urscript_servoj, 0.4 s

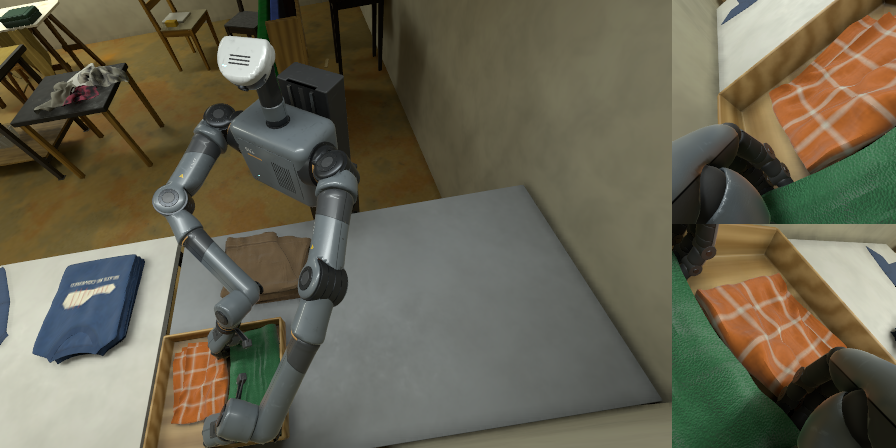R joints 82 10 -95 75 59 -81 120, 572 121 41, -12 7 -99, 86 -49 -14, 33, tips 17 22 123, 26 71 124, 6 71 124, -15 70 121. L joints 76 46 -115 40 -18 40 112, 720 256 40, -5 6 -100, -73 68 8, 32, tips 17 -22 123, 26 -71 124, 6 -71 124, -15 -74 120. Torso joints 653. Base. Camera 515 581 999, -41 -39 -82, -56 82 -10
servoj([1.4358, 0.1690, -1.6522, 1.3034, 1.0251, -1.4056, 2.0876]) # right
rq_move(169) # right
set_thumb([0.017, 0.022, 0.123]) # right
set_index([0.026, 0.071, 0.124]) # right
set_middle([0.006, 0.071, 0.124]) # right
set_ring([-0.015, 0.070, 0.121]) # right
servoj([1.3252, 0.7985, -2.0082, 0.6958, -0.3084, 0.6912, 1.9613]) # left
rq_move(169) # left
set_thumb([0.017, -0.022, 0.123]) # left
set_index([0.026, -0.071, 0.124]) # left
set_middle([0.006, -0.071, 0.124]) # left
set_ring([-0.015, -0.074, 0.120]) # left
set_torso([0.653])
set_base([0.000, 0.000, 0.0000])

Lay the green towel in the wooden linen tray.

servoj([1.4411, 0.1799, -1.6441, 1.3023, 1.0294, -1.4064, 2.0729]) # right
rq_move(182) # right
set_thumb([0.017, 0.023, 0.124]) # right
set_index([0.026, 0.069, 0.125]) # right
set_middle([0.006, 0.070, 0.124]) # right
servoj([1.3382, 0.7876, -2.0142, 0.6910, -0.3125, 0.6954, 1.9789]) # left
rq_move(206) # left
set_thumb([0.018, -0.034, 0.121]) # left
set_index([0.026, -0.068, 0.124]) # left
set_middle([0.006, -0.069, 0.124]) # left
set_ring([-0.014, -0.067, 0.121]) # left
set_base([0.000, 0.000, -0.0003])
